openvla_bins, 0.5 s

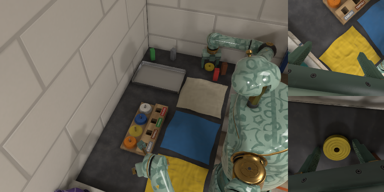R 418 -194 1663, 5 64 76, 100 1 -7, 76. L 20 282 1040, -7 26 96, 97 -22 13, 110. Base. Camera 1987, -5 -64 -77

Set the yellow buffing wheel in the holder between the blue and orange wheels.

128 128 128 128 129 129 155 128 128 128 128 128 128 255 128 128 128
